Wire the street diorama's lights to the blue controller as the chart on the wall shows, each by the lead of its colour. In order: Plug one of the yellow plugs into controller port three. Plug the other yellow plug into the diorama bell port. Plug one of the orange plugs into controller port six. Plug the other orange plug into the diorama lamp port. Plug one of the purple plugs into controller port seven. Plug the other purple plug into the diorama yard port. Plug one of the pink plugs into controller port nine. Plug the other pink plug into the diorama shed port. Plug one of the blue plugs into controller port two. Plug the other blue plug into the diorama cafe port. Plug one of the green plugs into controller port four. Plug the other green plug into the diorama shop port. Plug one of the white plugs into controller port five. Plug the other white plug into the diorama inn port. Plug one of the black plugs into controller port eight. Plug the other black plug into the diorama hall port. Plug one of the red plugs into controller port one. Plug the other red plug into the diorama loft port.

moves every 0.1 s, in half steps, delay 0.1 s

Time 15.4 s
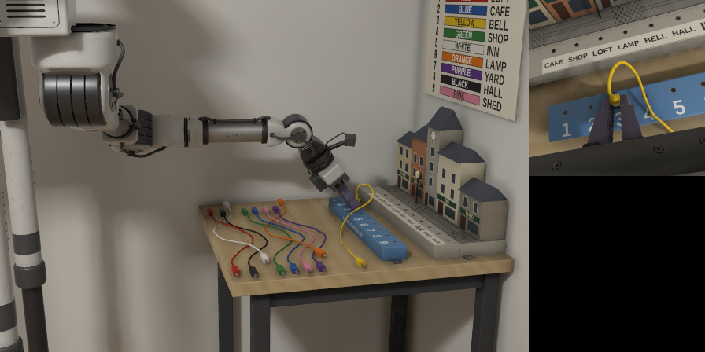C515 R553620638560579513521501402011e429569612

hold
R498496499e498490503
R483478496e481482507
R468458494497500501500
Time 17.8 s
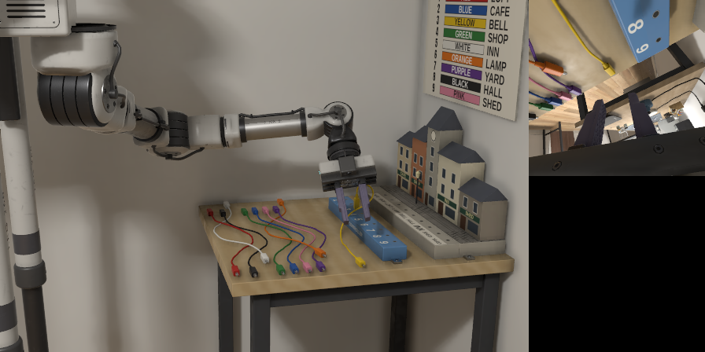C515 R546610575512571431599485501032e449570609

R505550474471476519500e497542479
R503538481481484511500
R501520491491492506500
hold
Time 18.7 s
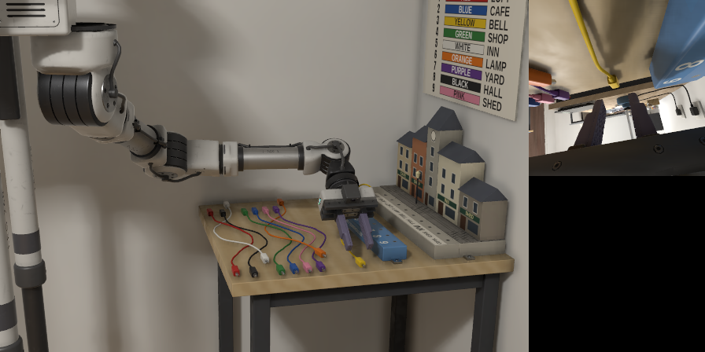C515 R547620570516559421598500519032e448581604

R501524498503496499500
R501522498
R501520498
R500512500
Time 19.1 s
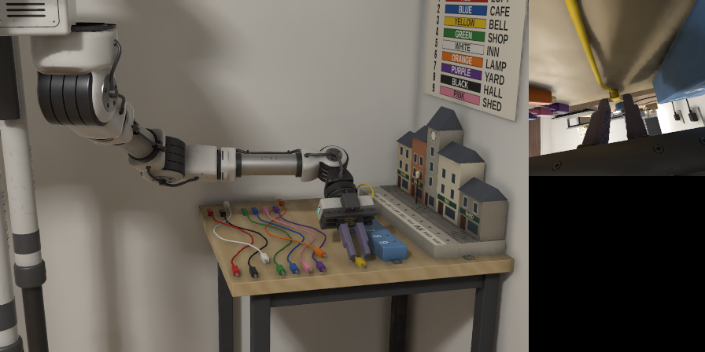C515 R547625569517560422598499521019e448583602

hold
hold
R500500500500500500481
hold
hold
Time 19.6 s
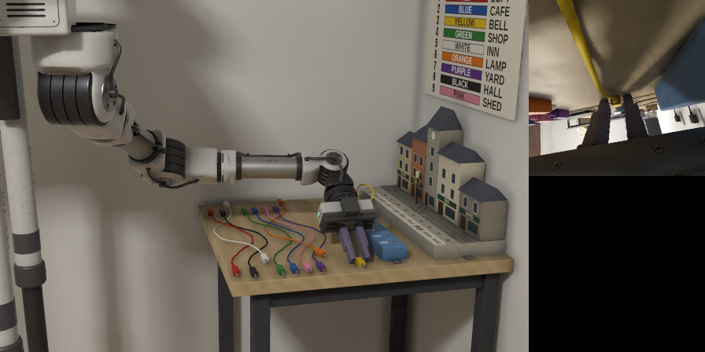C515 R547627569517560422598499521019e448583602

hold
hold
hold
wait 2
R502470501507504497500
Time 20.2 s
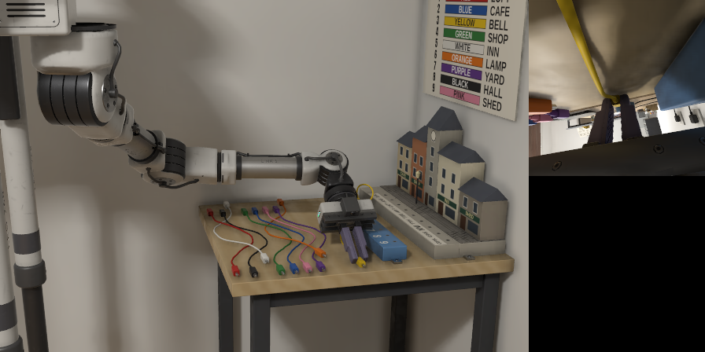C515 R547627569517560422598499521011e448583602

R501438503513508492500e499462523
R500412514523518487500
R497402529532526480500
R492410552536530478500
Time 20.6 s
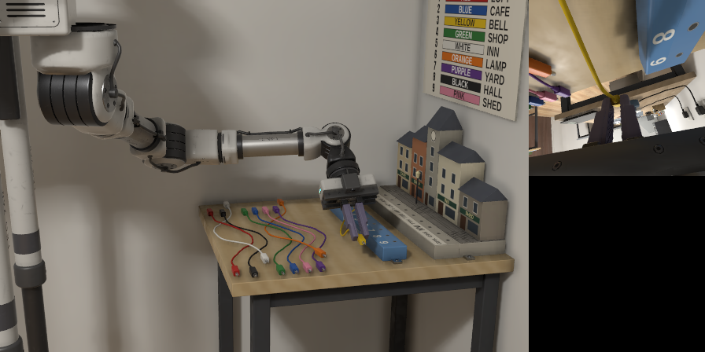C515 R547613572515569429599490511011e448576606

R488424573536532478500e499428528
R486434584536532478500e491430525
R485438588537530476500e486436522
R487442589537530476500e483442518
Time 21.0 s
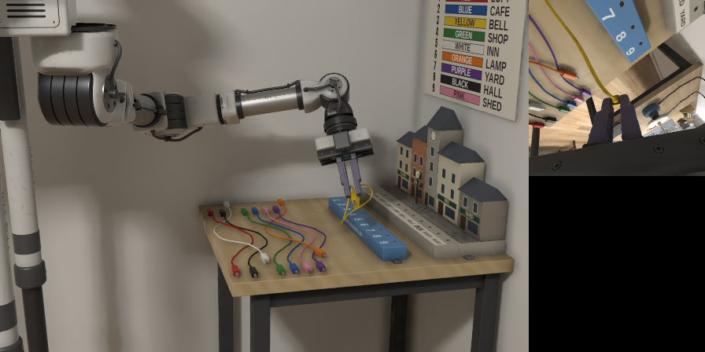C515 R545596587514583446595473483011e448561612

R493442587536530478500e487448513
R519450580536530478500e513450506
R550458573539530478500e530454498
R575470561539530478500e549456491
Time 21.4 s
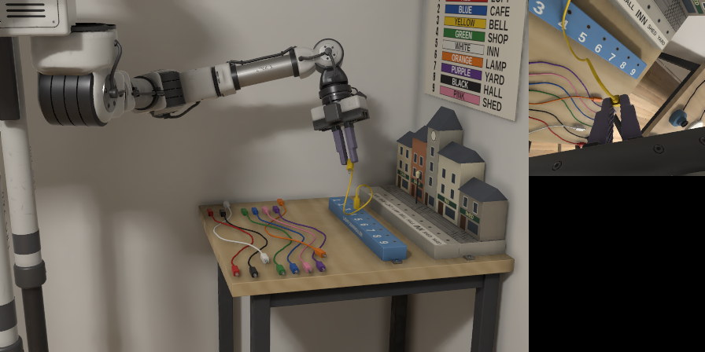C515 R546585606519592466582466454011e446549615

R587476553537530476500e555466486
R591480548537530476500e557472482
R592482546538530475500e555478481
R592486546538530475500e549484480
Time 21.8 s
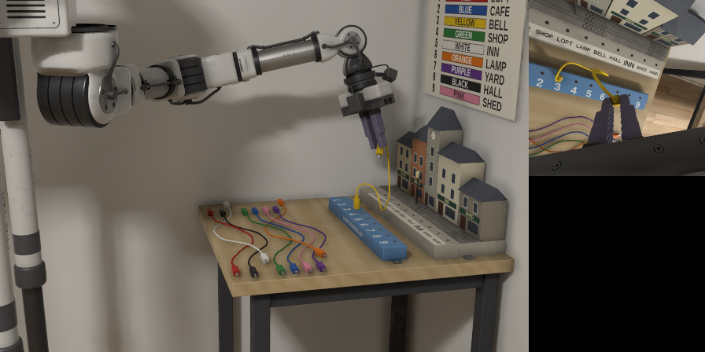C515 R565579617530594486563470428011e458541612

R588498544538530475500e544492481
R572532536538530475500
R551568521538530475500
R529596507537530476500
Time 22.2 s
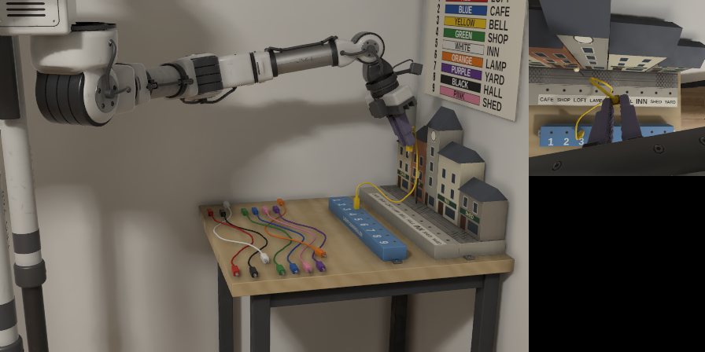C515 R581582626545589504540484410011e467540608

R514606497534528477500e457570510
R506604494523520484500e465566503
R503594495511510490500e483552496
R502572497
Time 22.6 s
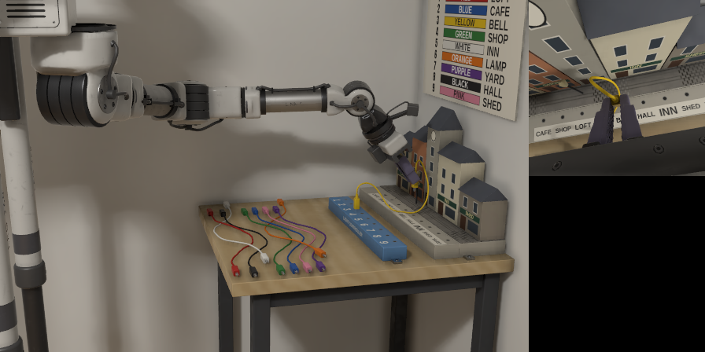C515 R584603626558580512522499402011e460554609

R500548500
R500522500
hold
hold
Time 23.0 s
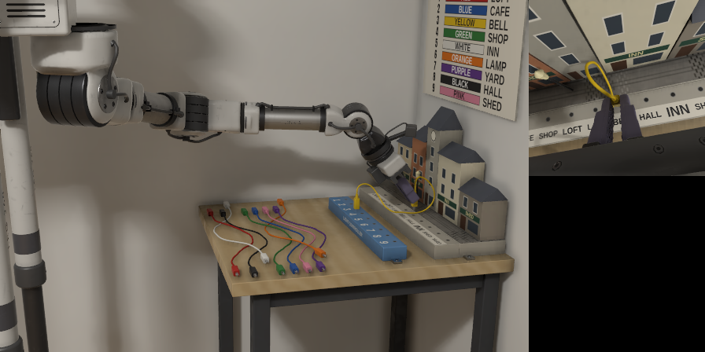C515 R584612625559580513521500402011e460560608

hold
R498508499
R497514498
R497518498
R498518499
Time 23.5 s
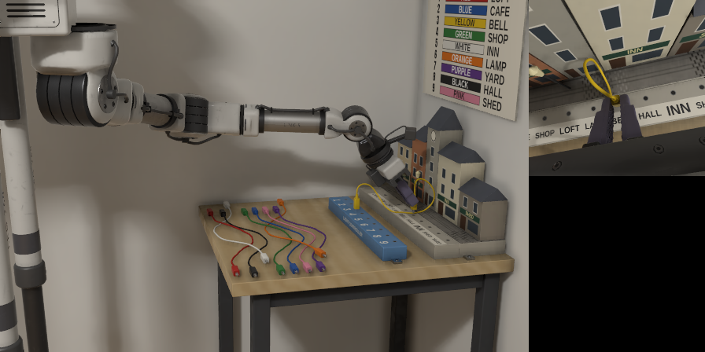C515 R584614625559580512521500402011e459561608

R500520500
R500520500
R500526500
R500530500
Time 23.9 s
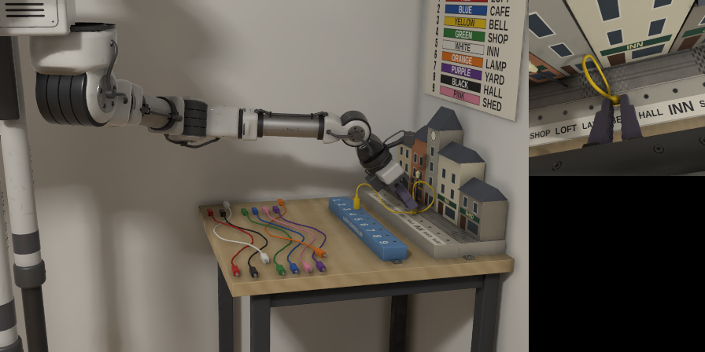C515 R583616625560579513521500402011e459562608

R502530501
hold
hold
hold
